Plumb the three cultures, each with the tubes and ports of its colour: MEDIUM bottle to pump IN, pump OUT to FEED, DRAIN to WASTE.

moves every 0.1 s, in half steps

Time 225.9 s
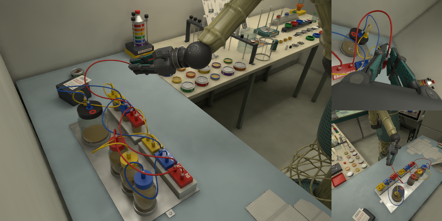C538 R476607450412535532512451586011e611515479

R416454418487466527500
R407472425482462525500
R403492430477456521500
R407516440472454517500
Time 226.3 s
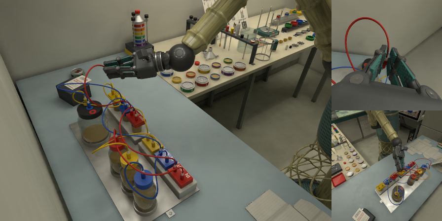C538 R454601430402520499492465593011e599525487

R417534453466454515500e400624624
R434548470465458512500
R451556487467462508500
R464560503470466505500
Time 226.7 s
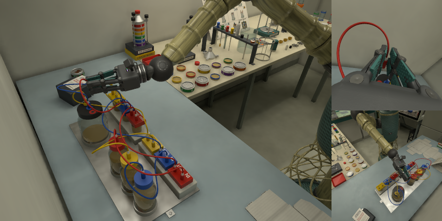C538 R442611423406509467466487593011e580551510

R472564517473470504500
R478560528477478504500
R485548533484486502500e484602569
R493532529e494560543
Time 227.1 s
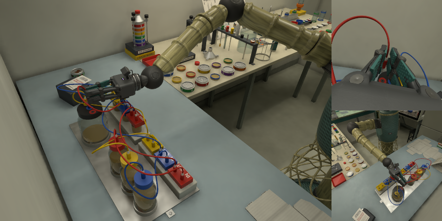C538 R438622427411502454453499589011e573578529

R496518520e498532523
R498510512500500500500e500514511
Re500506504
hold
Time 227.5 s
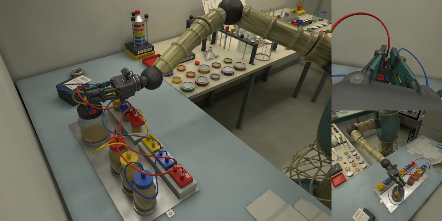C538 R438624429412502453453499588011e573583532

hold
hold
hold
R501514503
R503526503497498501500
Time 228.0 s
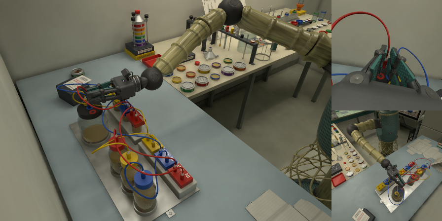C538 R438625429412502453453499588011e572583533

R501528503
R501526503
R502520501
R503518499
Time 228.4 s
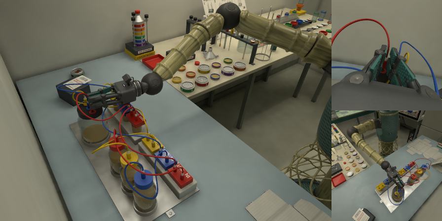C538 R438631430412501452452500588011e572589534

R500520500e497506497
R500522500
R500532500
R500540500
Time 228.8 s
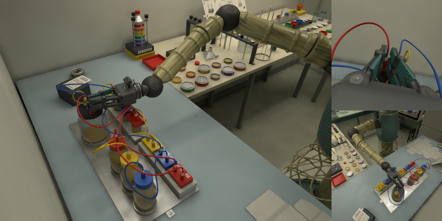C538 R438633430412498453453500588011e571591534

R498542499
R498540499
hold
R498538499
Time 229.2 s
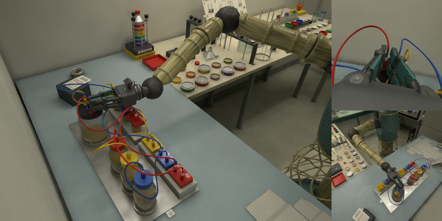C538 R438634430412497453453500588011e570593534

R498526499
R499512497
R499500497
R501492498
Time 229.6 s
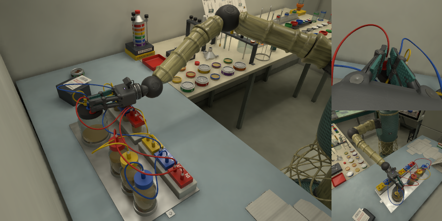C538 R438634430412500453453500588011e571591534

R501490498
hold
hold
R500496500500500500510
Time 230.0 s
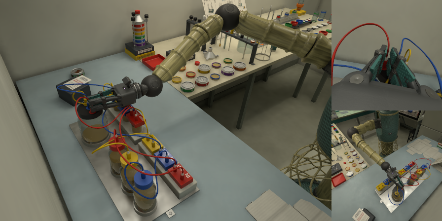C538 R438634430412501452452500588011e571590534

R502500501499500502507
hold
hold
R507498503
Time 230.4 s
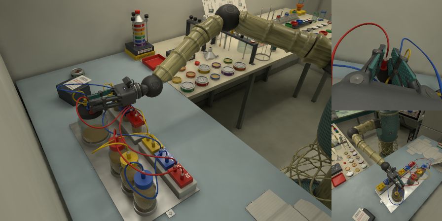C538 R438634430412501452452500588018e571590534

R521490508
R540470520
R554452527500498500540
R571434534501496498540e550438560
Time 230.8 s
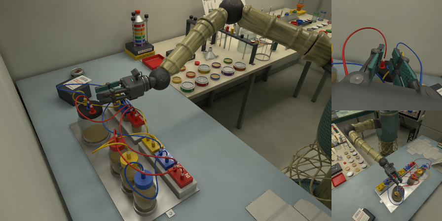C538 R447626435412501452452500588032e576585541

R584424539501494498540e561432569
R597426544500494500540e570442579
R604438547500494500540e577454584
R610456547500492500537e580468587
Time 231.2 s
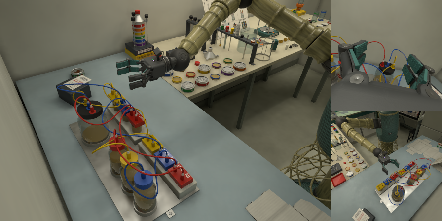C538 R468612445414501449449500586107e591572557

R614470549500492500500
R611482545500494500500
R600490541500494500500
R580496531500494500500
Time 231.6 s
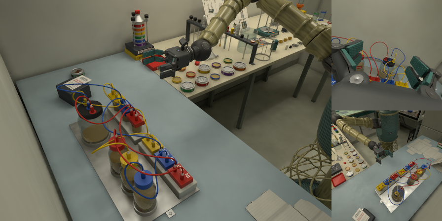C538 R491608455416500445445500584112e607570575

R562498524
R539500515501496498500
R523500507
R510502502
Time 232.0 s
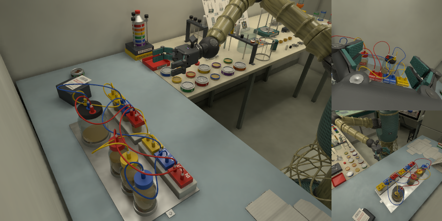C538 R499608458417501444444501583112e615572582

hold
hold
hold
hold
